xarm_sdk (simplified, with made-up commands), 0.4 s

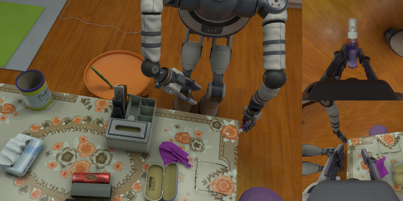R 427 -38 720, -17 70 -69, 97 -1 -25, 50. L 199 280 242, 1 0 -100, -65 -76 -1, 28. Camera 1193 -57 1654, -60 -12 -79, -19 98 0
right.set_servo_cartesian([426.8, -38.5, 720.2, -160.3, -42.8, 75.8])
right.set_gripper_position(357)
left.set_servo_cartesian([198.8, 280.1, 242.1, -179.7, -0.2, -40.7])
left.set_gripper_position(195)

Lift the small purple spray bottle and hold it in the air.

right.set_servo_cartesian([426.9, -38.4, 760.2, -160.3, -42.8, 75.8])
left.set_servo_cartesian([197.4, 279.4, 282.2, -179.7, -0.1, -40.7])
left.set_gripper_position(0)
